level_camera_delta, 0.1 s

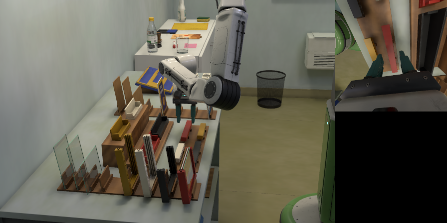R 53 704 1706, 0 100 0, -98 0 17, 46. Base. Camera 778, -1 37 93, 100 3 0

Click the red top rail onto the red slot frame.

R502515510500500500500 B500500500
